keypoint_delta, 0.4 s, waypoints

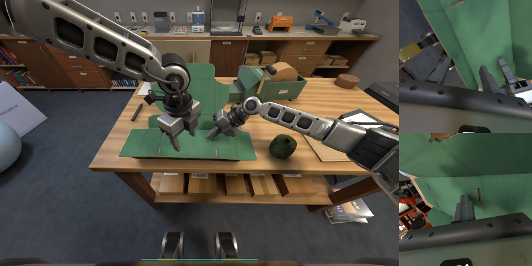R 42 424 359, -66 75 1, 75 66 -1, 0. L -46 328 262, 3 100 1, 61 -3 79, 63. Base. Head 0 49. Camera 440, 0 75 66, 100 0 0

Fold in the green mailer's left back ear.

R499511501500500500507506500 L415478557511494464536501535 E499500
